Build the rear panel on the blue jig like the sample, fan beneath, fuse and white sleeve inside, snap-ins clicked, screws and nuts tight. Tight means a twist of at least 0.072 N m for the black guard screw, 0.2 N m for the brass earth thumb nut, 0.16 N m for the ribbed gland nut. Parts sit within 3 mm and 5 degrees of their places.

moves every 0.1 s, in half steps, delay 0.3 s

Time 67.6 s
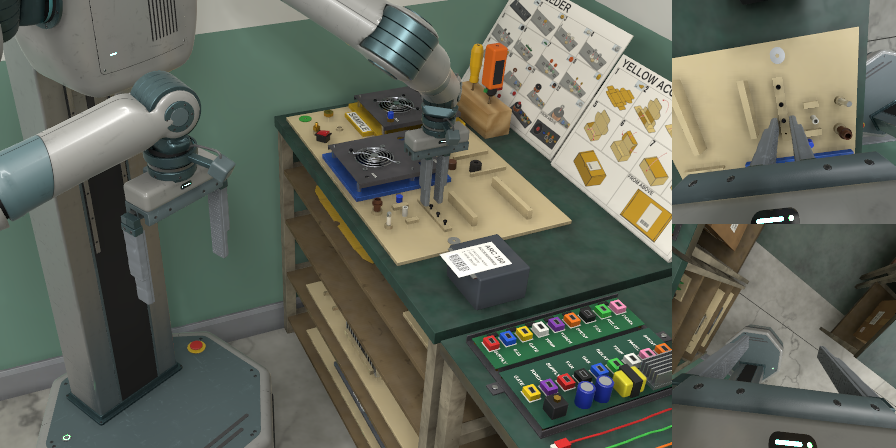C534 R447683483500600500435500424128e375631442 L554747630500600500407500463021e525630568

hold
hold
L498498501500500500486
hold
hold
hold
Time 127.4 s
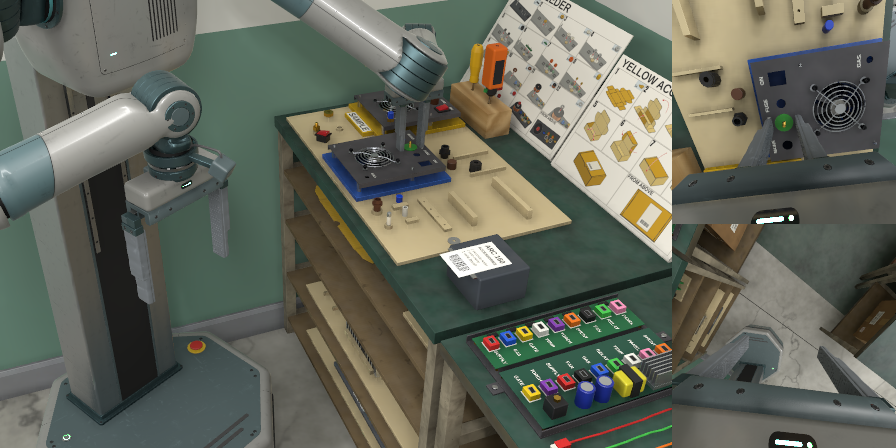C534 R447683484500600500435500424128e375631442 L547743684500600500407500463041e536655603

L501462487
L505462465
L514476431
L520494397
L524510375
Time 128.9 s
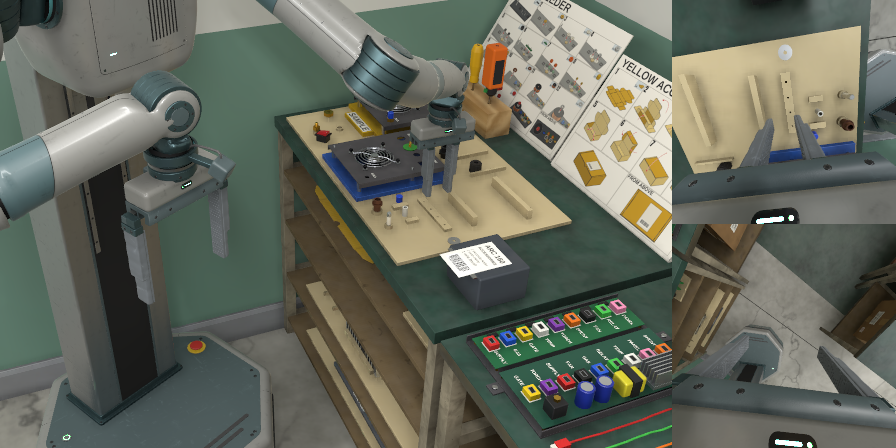C534 R447683483500600500435500424128e375631442 L558743627500600500407500463038e516639563

L518512416
L513508441
L508506461
L504504481
hold
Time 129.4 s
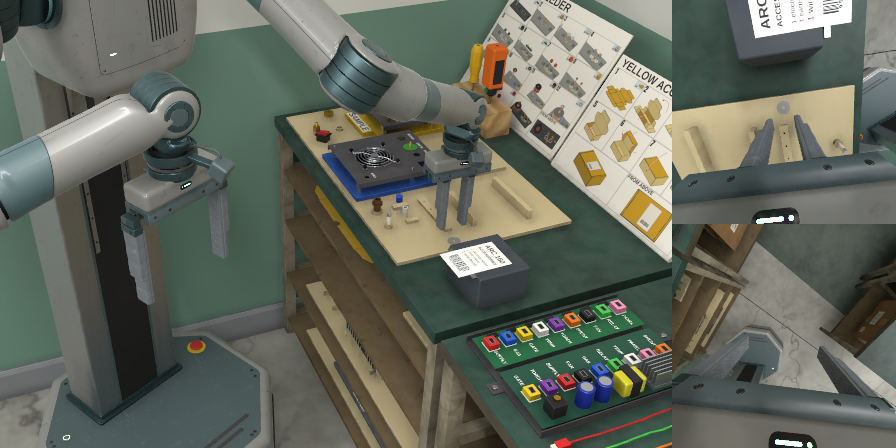C534 R447683483500600500435500424128e375631442 L563746605500600501407500463038e508637555

hold
hold
L499498503
hold
hold
L501498504
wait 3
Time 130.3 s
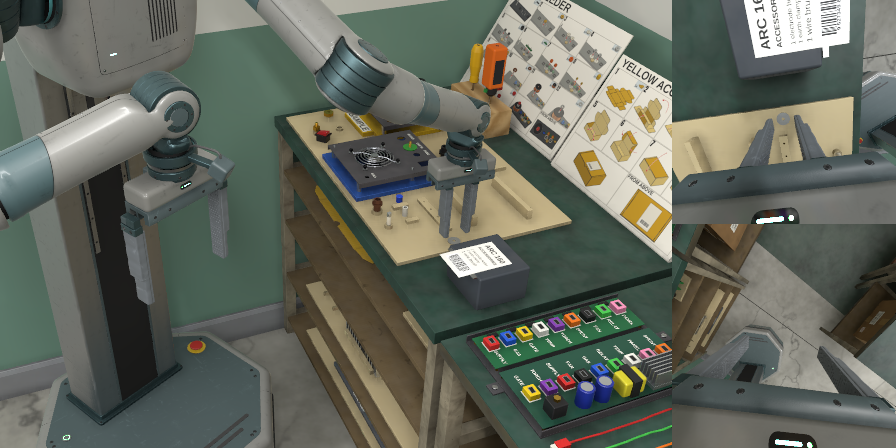C534 R447683483500600500435500424128e375631442 L563747602500600500407500463038e507637555

L501516502
L501532502
L501536502e507520514
L501526502
hold
hold
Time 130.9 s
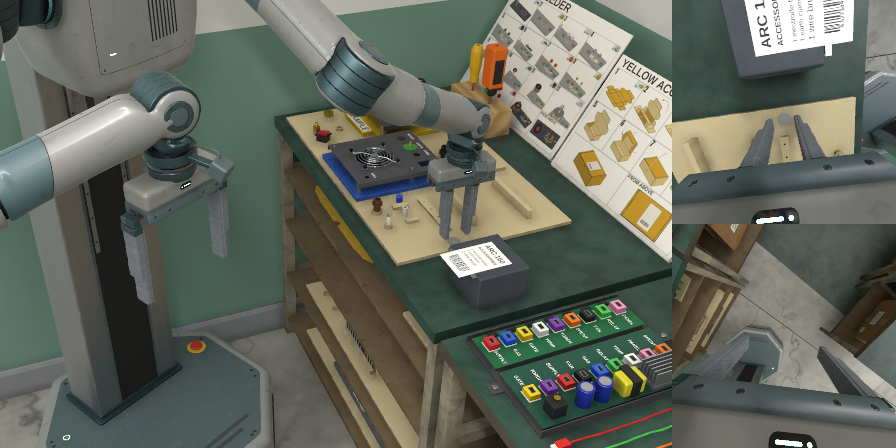C534 R447683483500600500435500424128e375631442 L564750602500600500407500463038e508639556

hold
hold
L499500503500500500482
hold
hold
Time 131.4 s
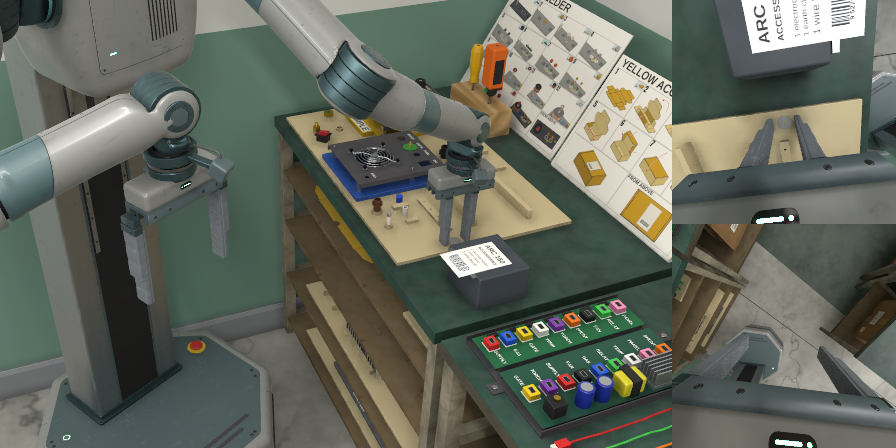C534 R447683483500600500435500424128e375631442 L564752602500600500407500463038e508640557

hold
L499498503499500498492
hold
hold
hold
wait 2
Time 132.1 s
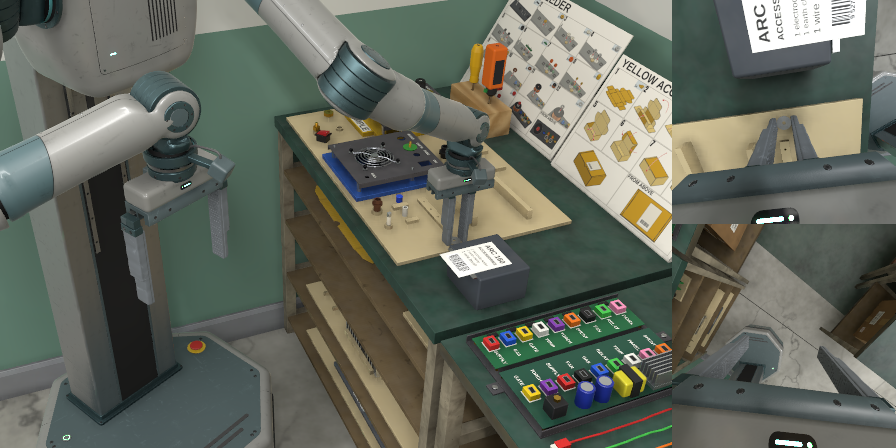C534 R447683483500600500435500424128e375631442 L564752603501600500407501463026e508640557

L500500500
hold
hold
L498500501
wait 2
L498494501
L498486504
L496470522
L491458547
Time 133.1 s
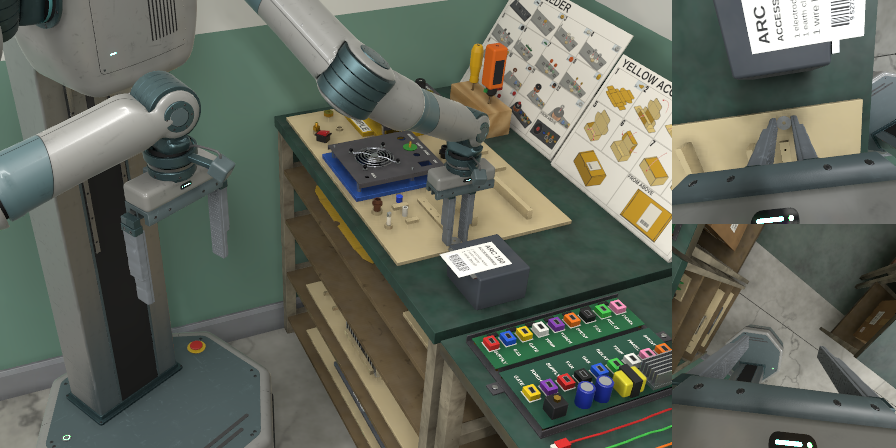C534 R447683483500600500435500424128e375631442 L564752602501600500407501463026e508640557

L483458586
L474466616
L471474635
L469476644
L471478643e559520566
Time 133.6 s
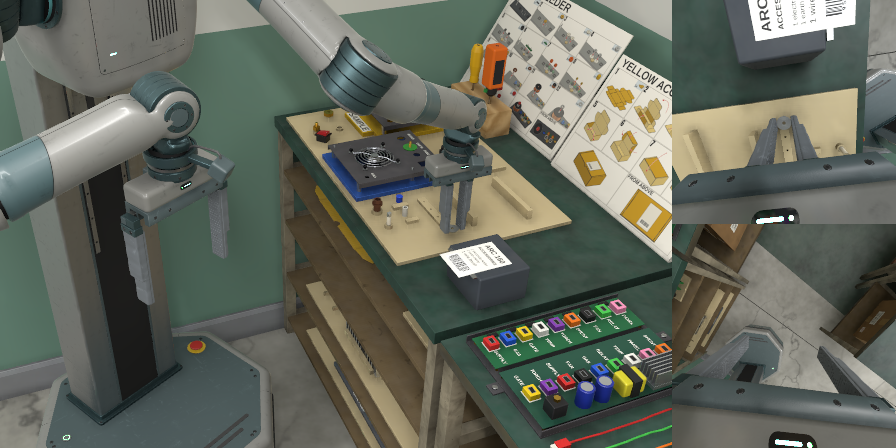C534 R447683483500600500435500424128e375631442 L562746611501600500407501463026e511638558

L469478644501500502500
L469478641
L468478642
L469478641
L469478641
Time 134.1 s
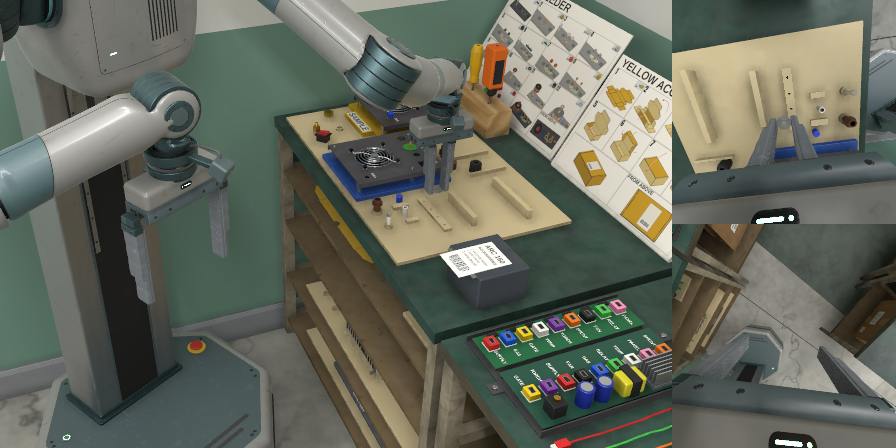C534 R447683483500600500435500424128e375631442 L556741641501600500407500463026e523643572

L471478633
L473480622
L478488599
L483498579
L488508547
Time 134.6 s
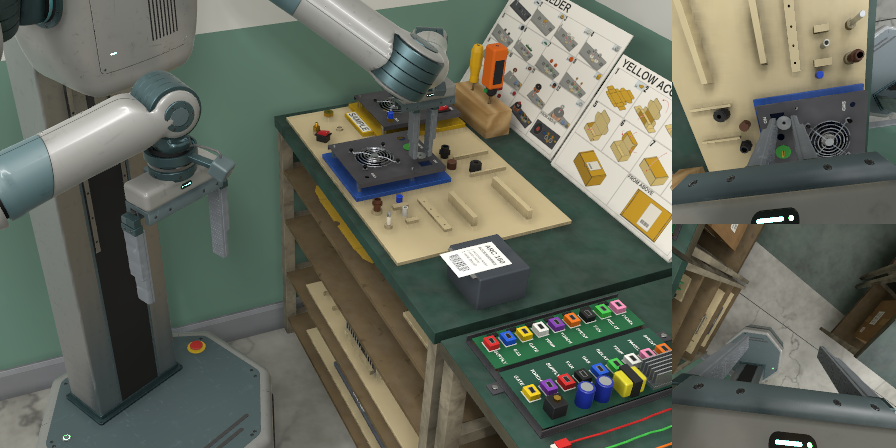C534 R447683484500600500435500424128e375631442 L550736671500600500407500463026e534649593

L492512524
L496510508
hold
hold
hold
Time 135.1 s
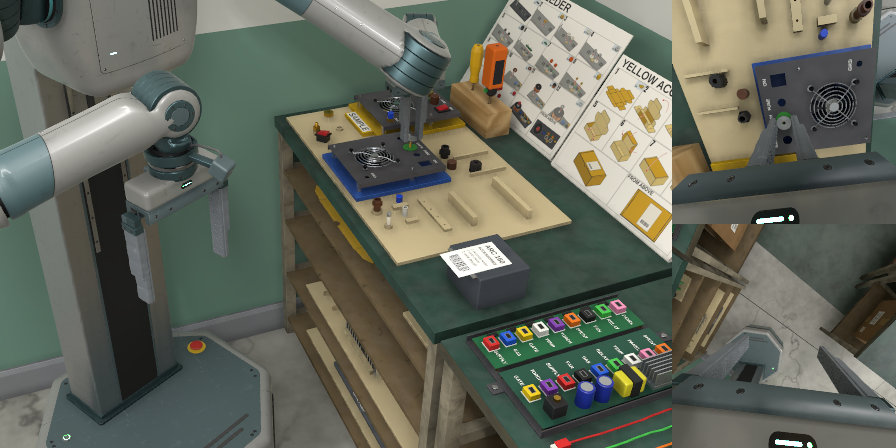C534 R447683484500600500435500424128e375631442 L547737684500600500407500463026e537652602

L498500501
L498504501
L498506501
L498508501
hold
hold
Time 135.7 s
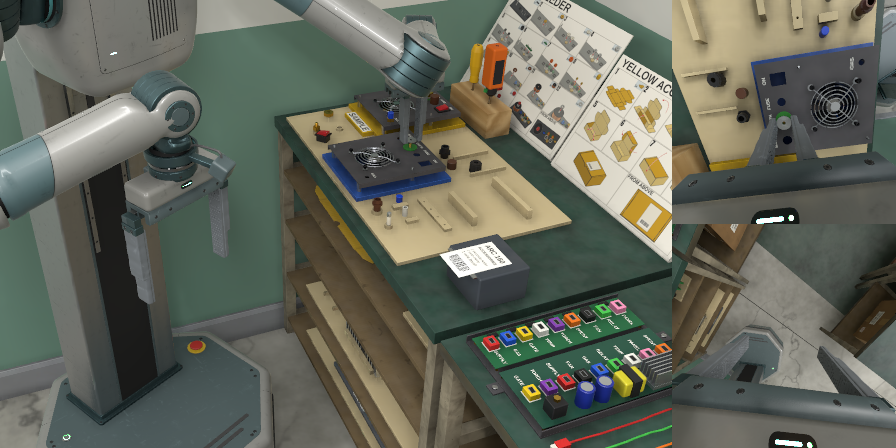C534 R447683484500600500435500424128e375631442 L547738684500600500407500463026e536653602

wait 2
L498500501
L498506501
L498510501
L498512501
L498510501
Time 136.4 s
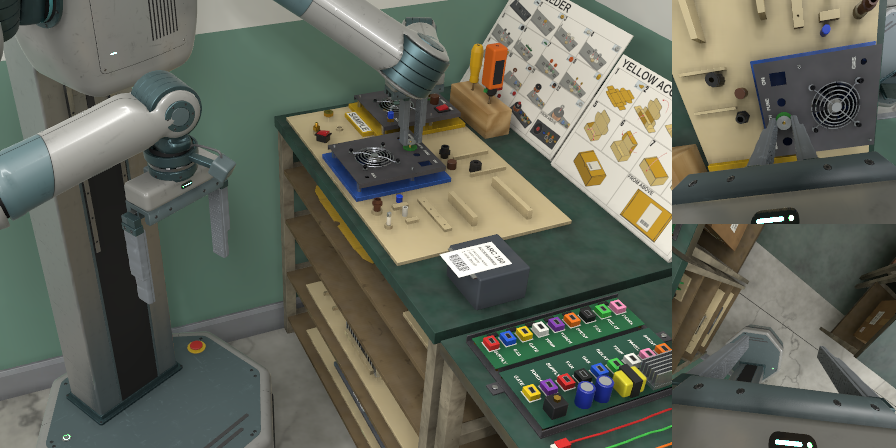C534 R447683484500600500435500424128e375631442 L547739684500600500407500463026e536653603

L497508499
L497506499
L500504500
L500504500
L500504500
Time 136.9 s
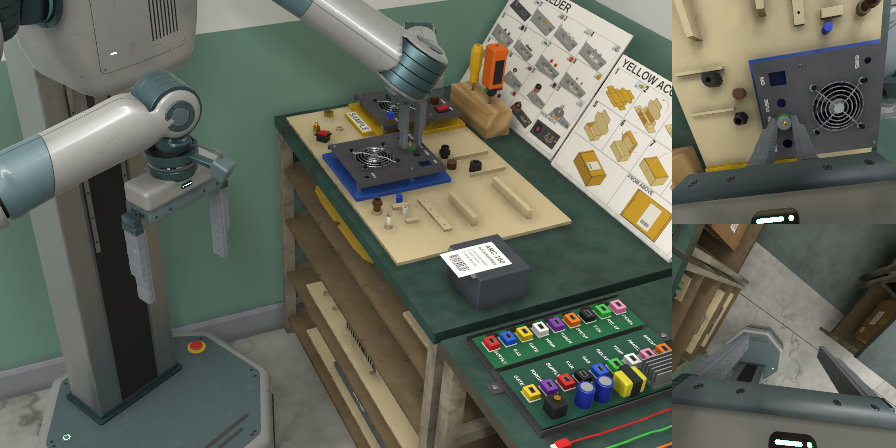C534 R447683484500600500435500424128e375631442 L547742684500600500407500463026e535655603

L498498501
hold
hold
hold
hold
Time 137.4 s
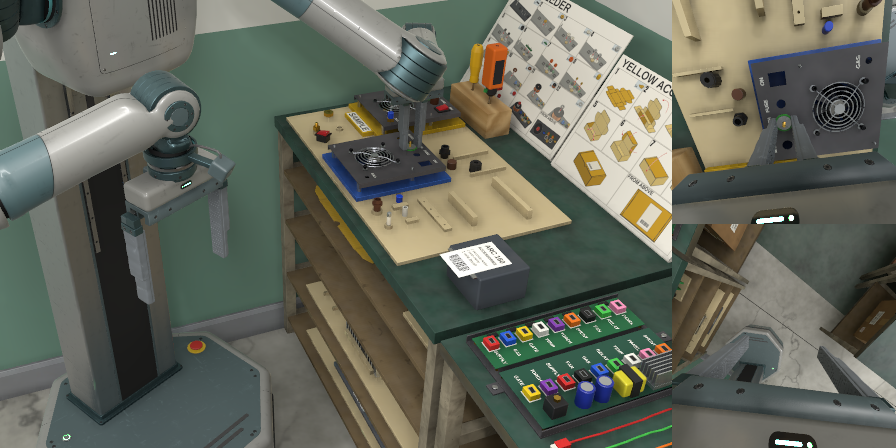C534 R447683483500600500435500424128e375631442 L547742684500600500407500463026e535655603

hold
L498498501500500500510
L498498501500500500509
hold
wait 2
L498492501
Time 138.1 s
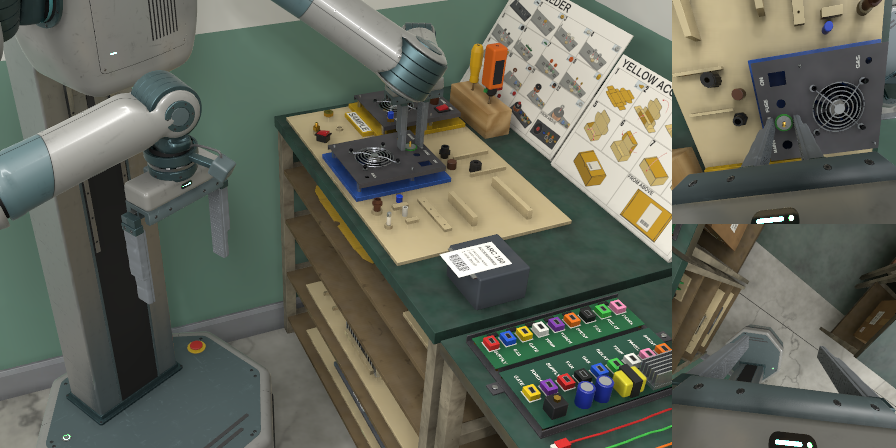C534 R447683484500600500435500424128e375631442 L547742684500600500407500463035e535655603

L498484501
L498472501
L494466506
L480462523
L459468550500498500500
L434482581500496500500
L413500604500492500500
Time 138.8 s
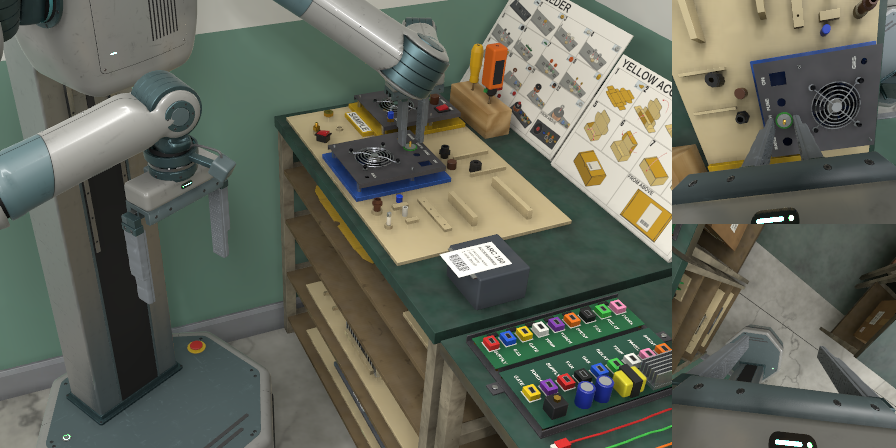C534 R447683483500600500435500424128e375631442 L546738685500600500407500463035e537652603

L402512616498492501500
L400514620498492501500
L402516619500494500500
L401516617500494500500
L401518617500494500500
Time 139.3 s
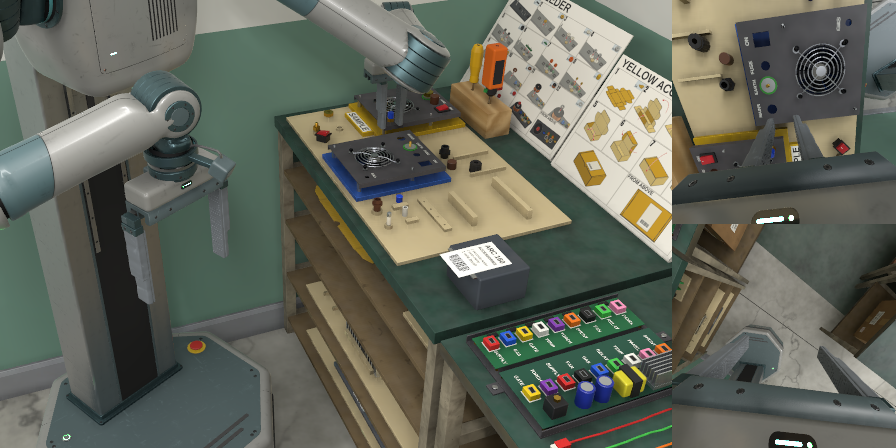C534 R447683484500600500435500424128e375631442 L531736703500600500409500459035e538659623

L402516616500492500500
L408516610
L417518599502494499500
L433524576502494499500
L452528554
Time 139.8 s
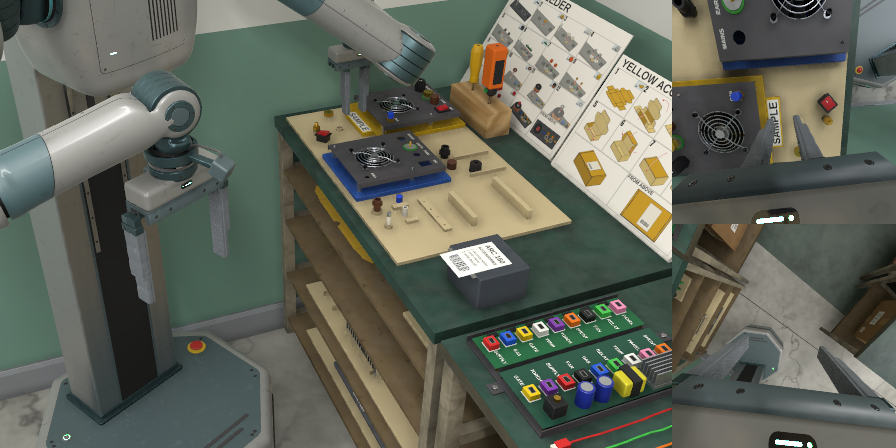C534 R447683484500600500435500424128e375631442 L510740729500600499411500455035e533668651

L472526531501496502500
L486520514
L493510504
L496504501
hold
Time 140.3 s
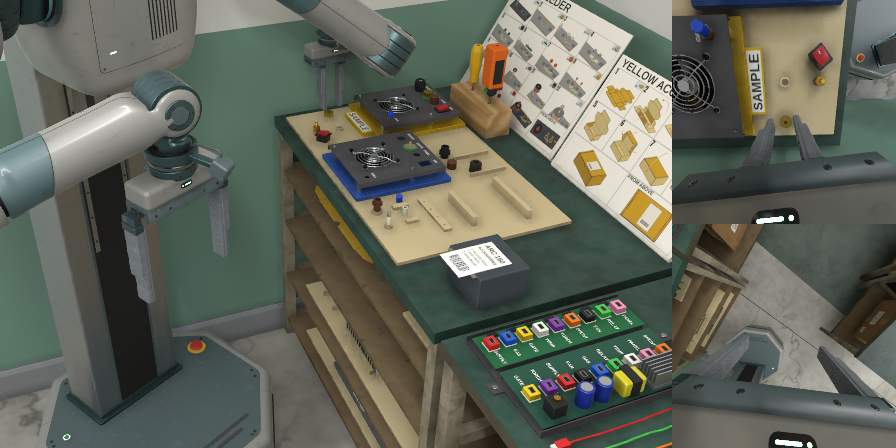C534 R447683484500600500435500424128e375631442 L498746743500600500412500452035e527671664

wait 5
L497498499
hold
hold
hold
L497506499
L497514499
L497522499e487518495
L497526499e480524492
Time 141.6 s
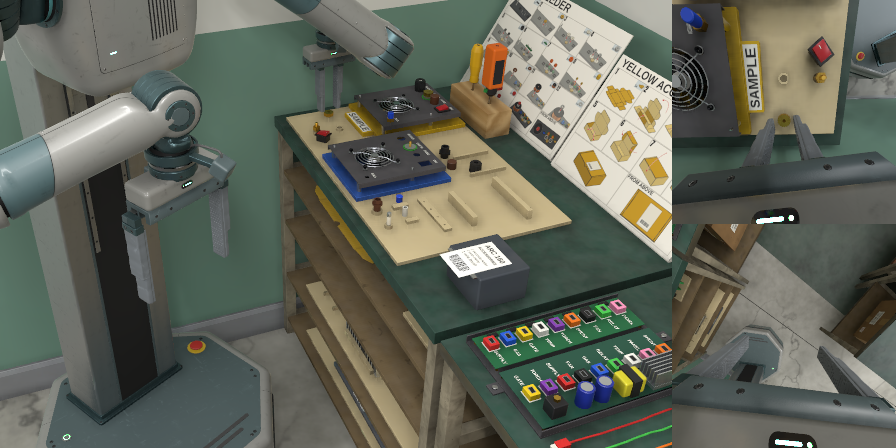C534 R447683484500600500435500424128e375631442 L498747743500600500413500451035e526672664

L497520499e483522492
hold
hold
hold
L498498501500500500486
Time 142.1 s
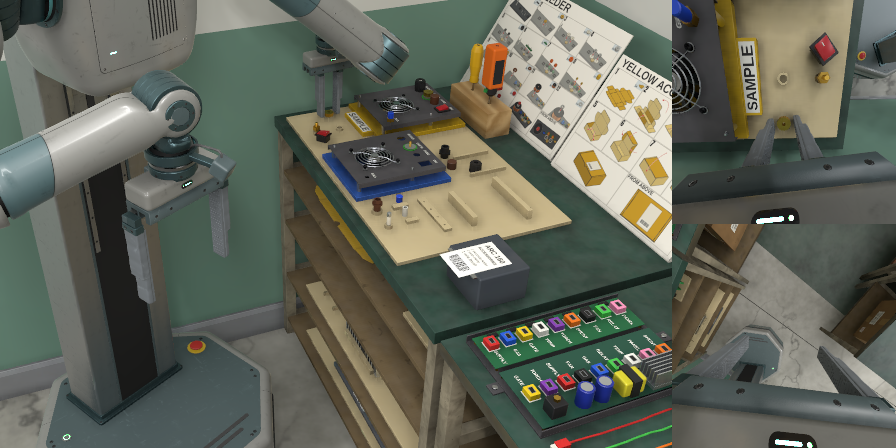C534 R447683484500600500435500424128e375631442 L498751743500600500413500451035e523675663

hold
hold
hold
hold
L497498499499500498495
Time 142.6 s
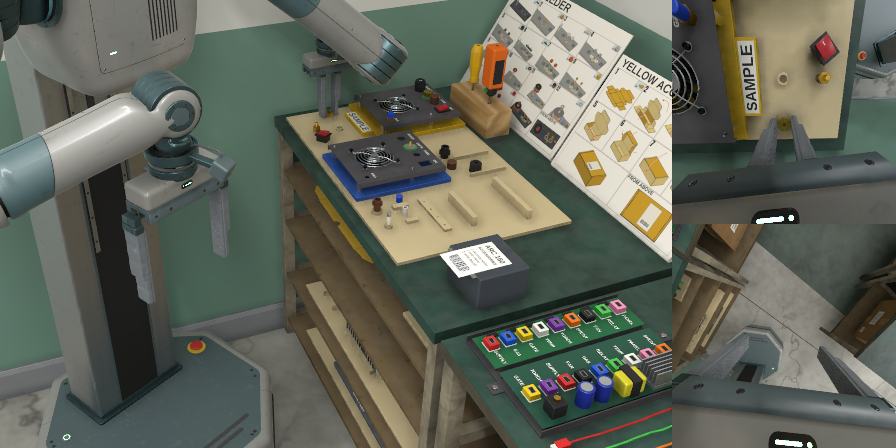C534 R447683484500600500435500424128e375631442 L498751743500600500413500451024e523675663

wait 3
L498492501
L500484500502496499500
L506464491502484499500
L515450480500466500500
L536446457500442500500
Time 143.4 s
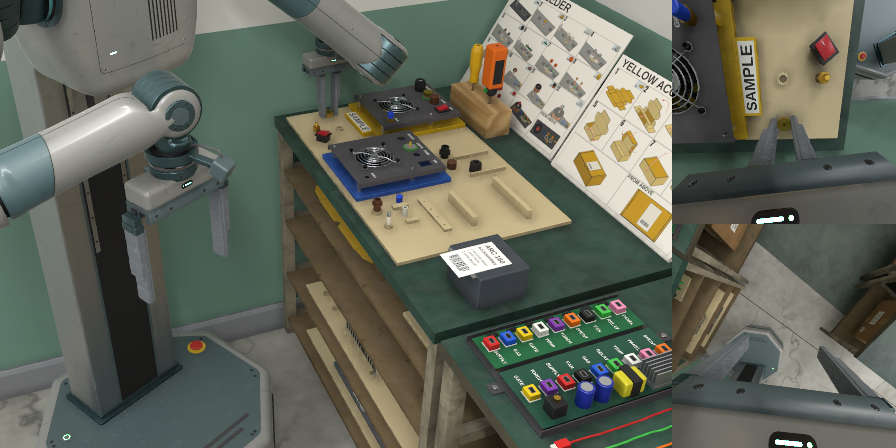C534 R447683484500600500435500424128e375631442 L498751743500600499413500451024e524675663

L552456434498424501500
L565468418498412501500
L571476412498408501500
L572480410500406500500
L572482410500404500500
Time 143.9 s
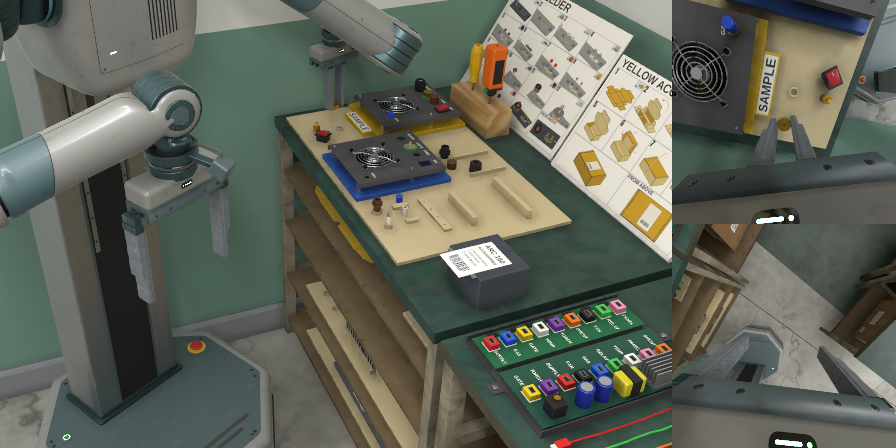C534 R447683484500600500435500424128e375631442 L505742735500600500435500424024e536663655

L572482410500404500500
L572482410500406500500e539412421
L572482410500406500500e531412421
L574484409500406500500e526410424
L574484409499406498500e522406429
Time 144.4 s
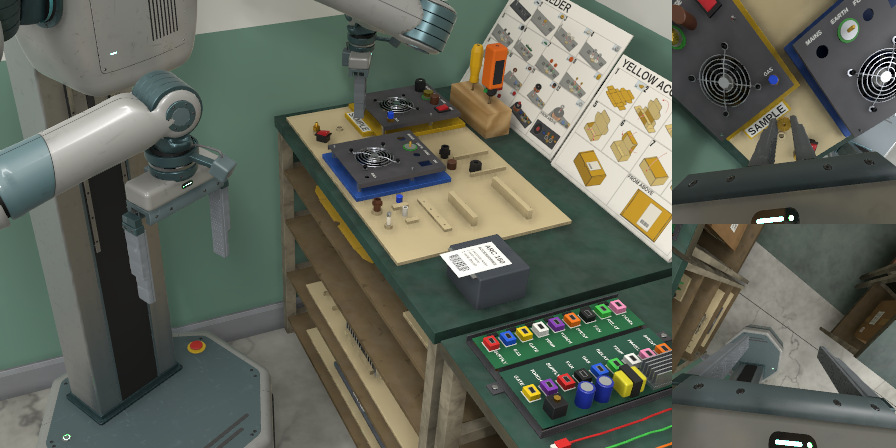C534 R447683484500600500435500424128e375631442 L520738715500600500501500400024e547643638

L572484410499406498500e516412434
L568484415500406500500
L561486423500408500500
L550496438500418500500
L538504453500430500500
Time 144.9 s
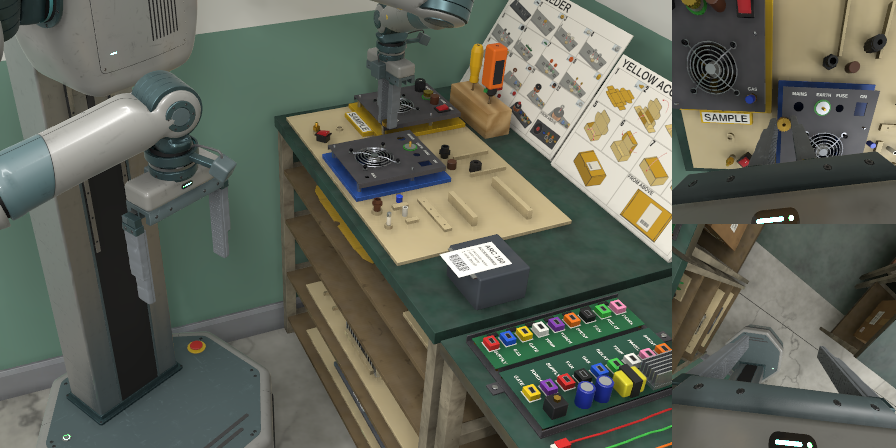C534 R447683484500600500435500424128e375631442 L537735696500600500565500424024e552624623

L523512473500450500500
L511512488499466498500
L502508496499482498500
hold
hold
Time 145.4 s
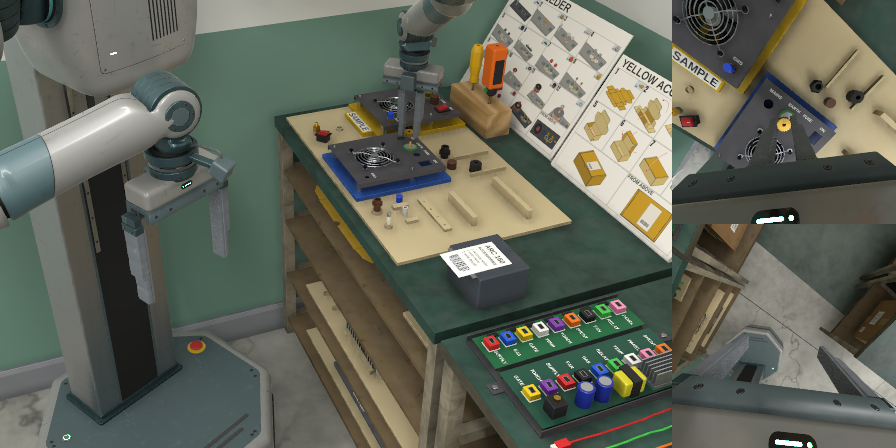C534 R447683484500600500435500424128e375631442 L546735685500600500595500468024e553615619

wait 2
L498500501
L498502501
L498506501
L498508501
L498512501
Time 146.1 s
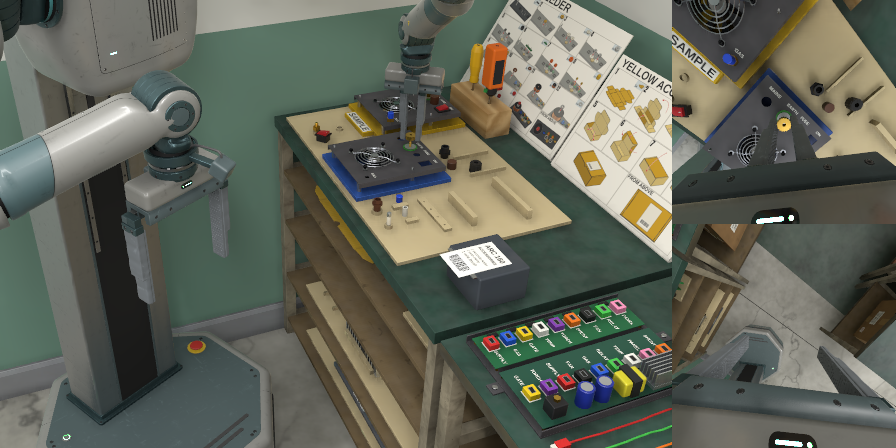C534 R447683484500600500435500424128e375631442 L547736684500600500596500473024e553615620

L498512501
L497510499
L497506499
L497504499
hold
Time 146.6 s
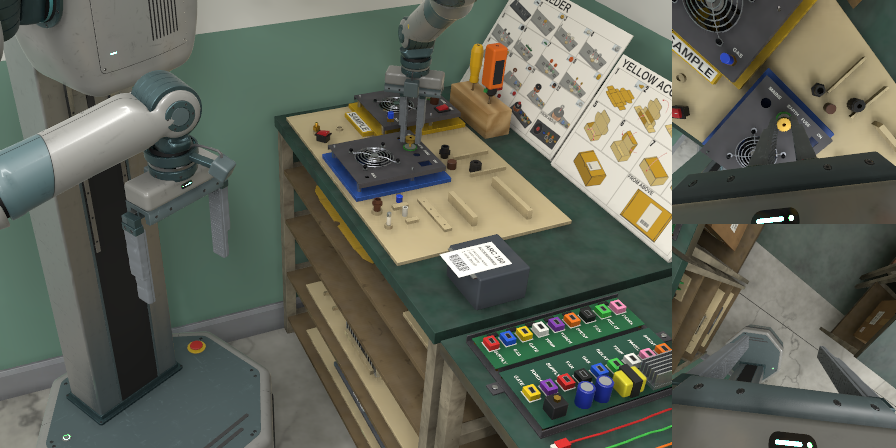C534 R447683484500600500435500424128e375631442 L547739684500600500596500473024e553617620

L498502501
L498498501
hold
hold
hold
hold
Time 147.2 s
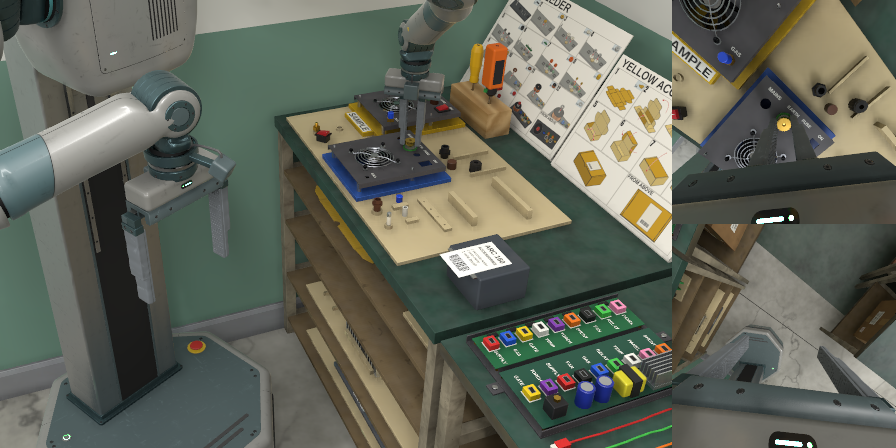C534 R447683484500600500435500424128e375631442 L547740684500600500596500473024e552618620

hold
L498498501500546500500
L498498501500592500500
L499500498500628500500
L499500498502636499500
L499500498502636499500
L497500499500638500500
L497500499500638500500
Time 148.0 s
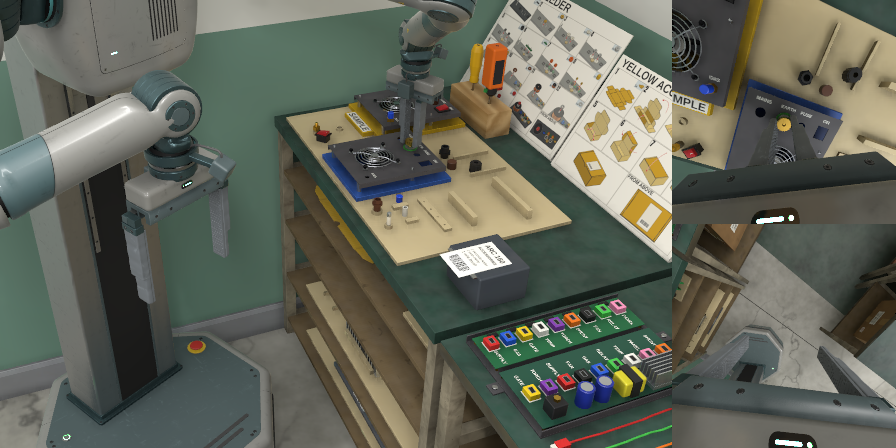C534 R447683484500600500435500424128e375631442 L547740684500600500563500422024e550625615

L497500499500638500500
L497500499500638500500
L497500499500638500500
L497500499500638500500
L497500499500638500500
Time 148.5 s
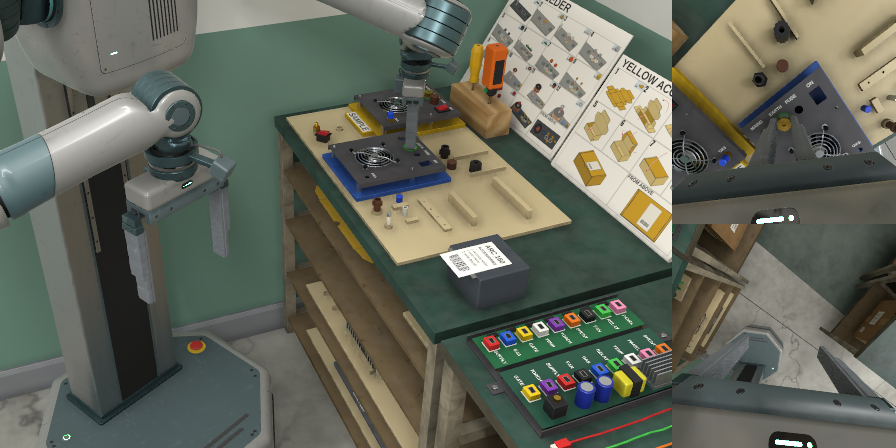C534 R447683484500600500435500424128e375631442 L547740684500600500466500406024e544639607

L497500499502638499500e451578477
L497500499502638499500
L497500499500638500500
L497500499500638500500
L497500499500638500500
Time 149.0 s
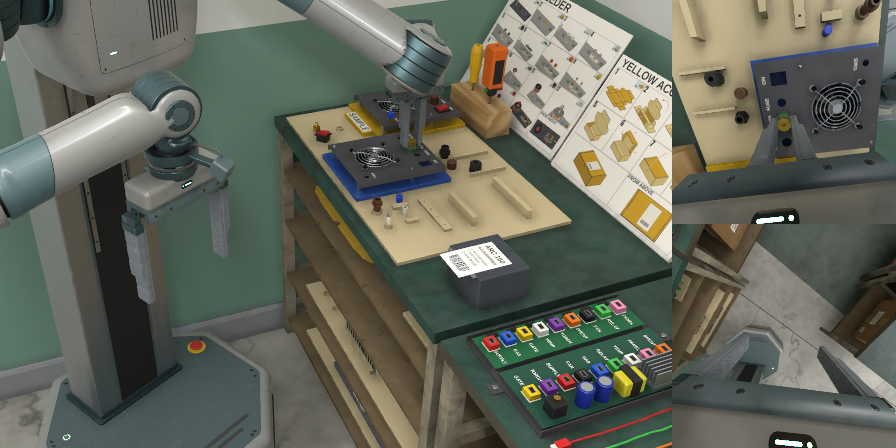C534 R447683484500600500435500424128e375631442 L547740684500600500402500481024e535655603

L497500499500638500500
L497500499500638500500
L497500499502638499500
L498500501502638499500
L498500501502638499500
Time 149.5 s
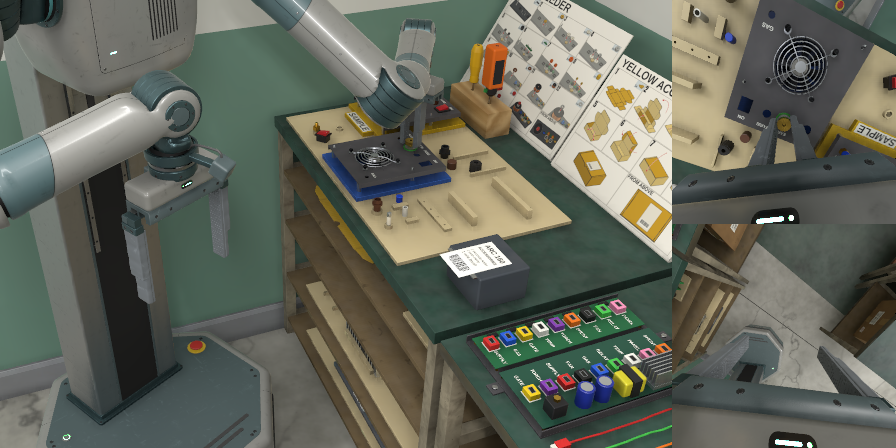C534 R447683484500600500435500424128e375631442 L547740684500600500434500575024e523672603

L498500501500638500500e437568535
L498500501500638500500
L498500501500638500500
L498500501500638500500
L498500501502638499500e429556560
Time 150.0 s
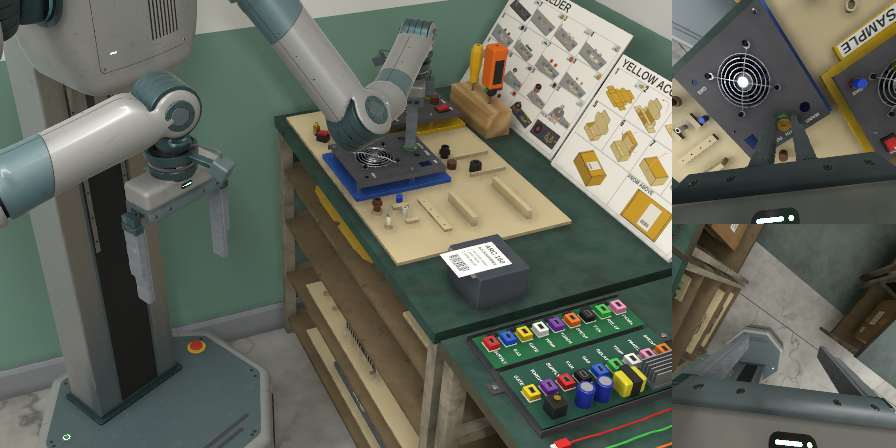C534 R447683484500600500435500424128e375631442 L547740684500600500530500595024e509687610

L498500501502630499500
L497500499500592500500
hold
L497500499500514500500
hold
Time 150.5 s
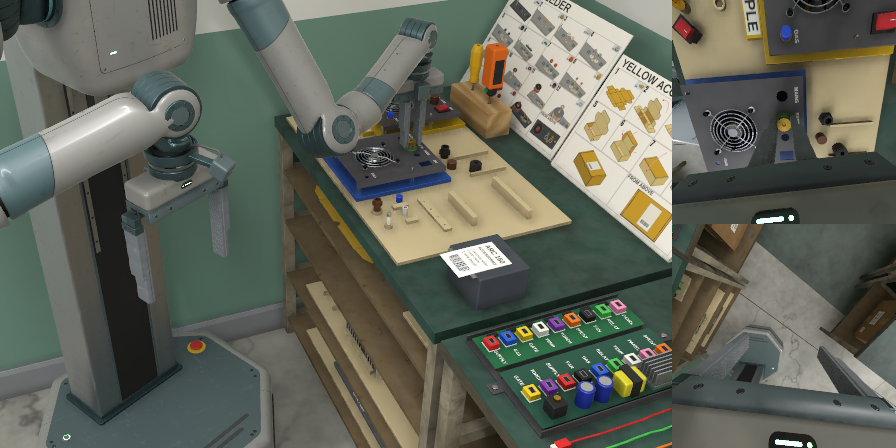C534 R447683484500600500435500424128e375631442 L547740684500600500595500530024e495699623

hold
L498498501500500500500
hold
hold
hold
L498498501500500500500
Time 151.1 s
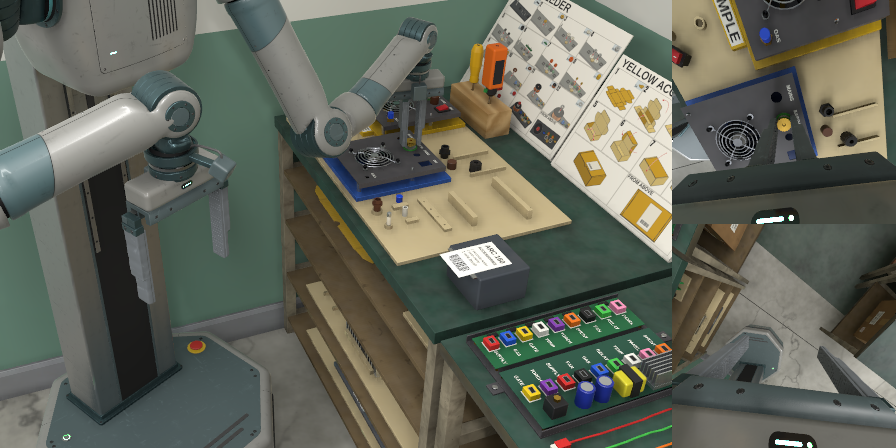C534 R447683484500600500435500424128e375631442 L546740684500600500597500523024e493700624

hold
hold
hold
L498498501500498500510
L498498501500498500509
L500498500500496500500e514492488
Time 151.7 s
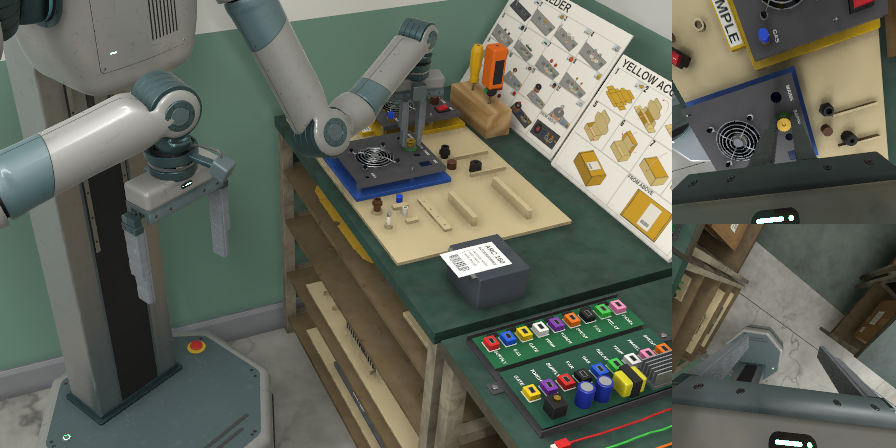C534 R447683484500600500435500424128e375631442 L546740684500600500598500522024e493700624

L501498502499470498500e538474463
L501498502499434498500
L500498500500398500500e567448435
L498498501501378502500
L498498501499368503500
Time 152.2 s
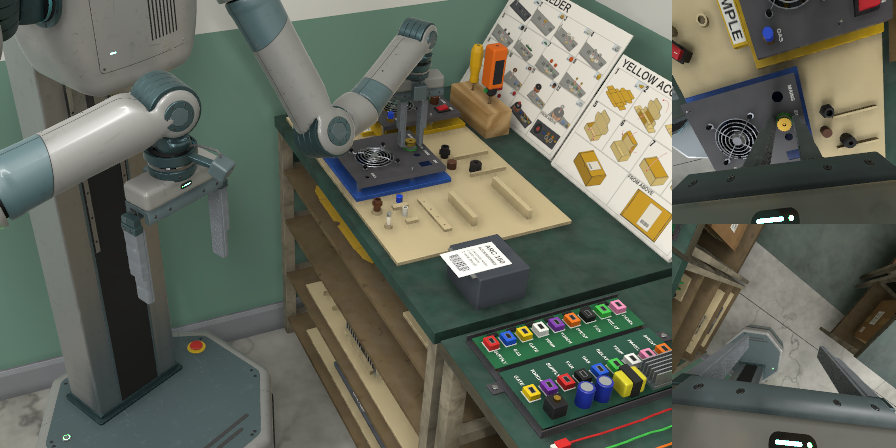C534 R447683484500600500435500424128e375631442 L547740684501600500593499536033e498697619

L498498501500364500500e572430446
L498498501500364500500
L498498501500364500500
L498498501499364503500
L498498501499364503500
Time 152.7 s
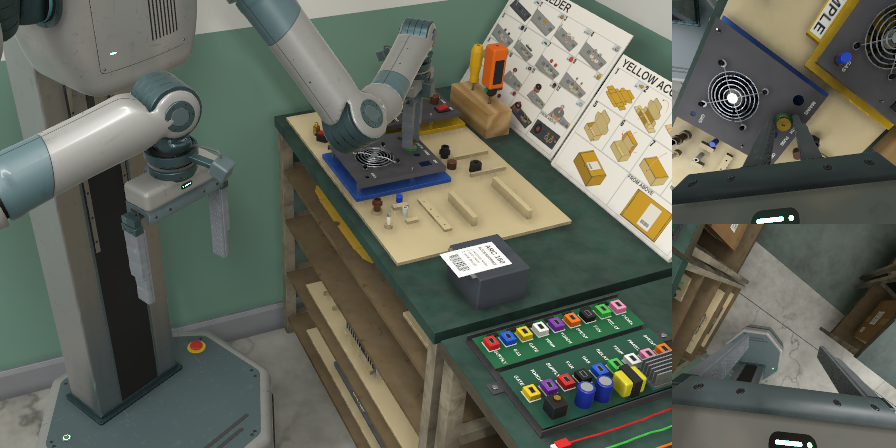C534 R447683484500600500435500424128e375631442 L547740684501600499523500597033e513683608

L498498501499364503500
L498498501501368502500
L498498501501372502500e544440487
L498498501500370500500
L498498501500368500500
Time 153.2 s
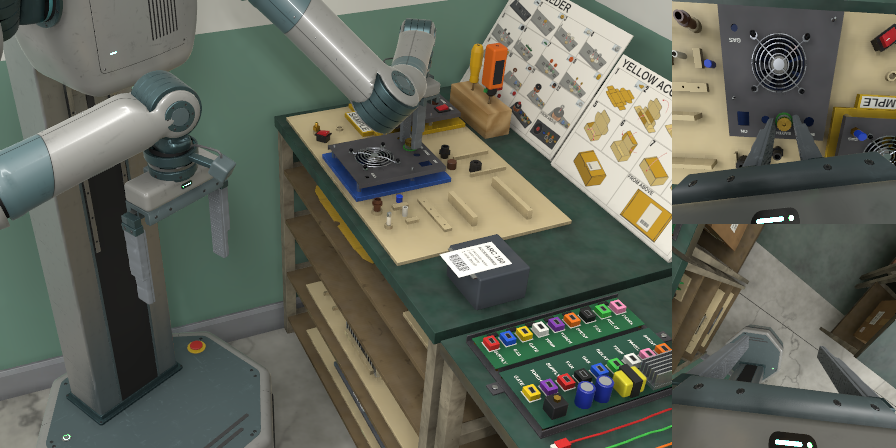C534 R447683484500600500435500424128e375631442 L547740684500600499430501571033e526668603

L498496501500364500500
L497498499500364500500
L497498499500364500500
L498498501500364500500
L498498501498362501500
